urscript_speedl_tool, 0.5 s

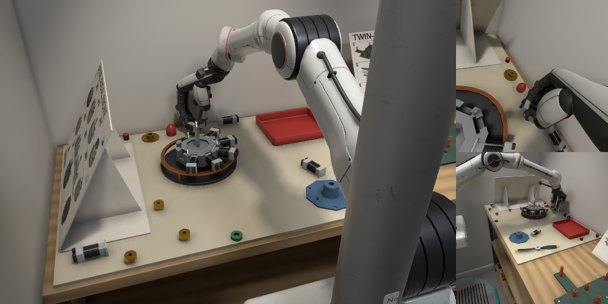R -113 575 1133, -3 100 -4, -76 0 65, 19, tips 21 47 176, 34 87 178, 9 87 178, -14 60 79, -31 59 72. Base. Camera 628, -1 52 86, 100 2 0

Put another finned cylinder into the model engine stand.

speedl(in_tool([0.082, -0.045, -0.131, -0.09, 0.02, 0.03]), a=5)
rq_move(248)
set_thumb([0.000, -0.004, 0.000])
set_index([0.000, 0.004, 0.002])
set_middle([-0.001, 0.002, 0.001])
set_ring([0.000, 0.000, 0.000])
set_little([0.000, 0.000, 0.000])
set_base([0.000, 0.000, 0.000])
